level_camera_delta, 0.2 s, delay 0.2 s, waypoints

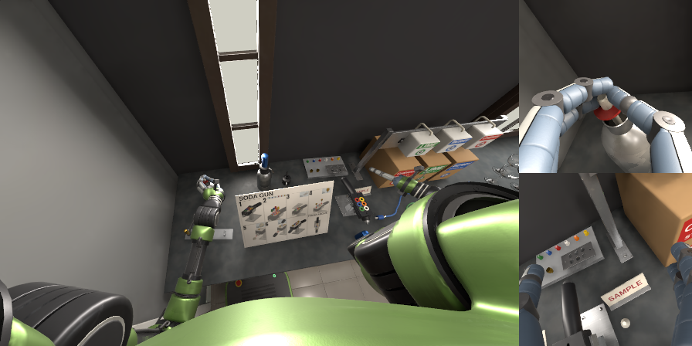R 586 669 433, 0 59 81, 95 25 -18, 126, tips 0 -75 146, 12 74 147, -12 74 147. L -256 691 423, -54 19 82, 78 49 40, 0, tips 0 10 145, 12 -1 142, -12 -12 146. Base. Camera 898, 0 84 55, 100 0 0

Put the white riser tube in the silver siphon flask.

R500500500500500500500 L500518500500500500501t500490496i500501500m500517492 B500500500
